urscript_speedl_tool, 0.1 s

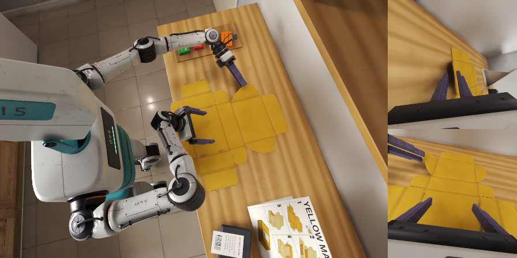R -11 934 323, 64 76 16, 24 0 -97, 128. L 162 946 547, 56 53 -63, 14 -82 -56, 26. Base. Camera 1852, -7 94 32, 100 8 0

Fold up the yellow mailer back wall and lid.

speedl(in_tool([-0.137, -0.004, 0.058, 0.05, 0.00, 0.03]), a=5) # right
rq_move(1) # right
speedl(in_tool([-0.028, -0.001, 0.063, -0.04, -0.08, 0.03]), a=5) # left
rq_move(203) # left
set_base([0.000, 0.000, 0.00])
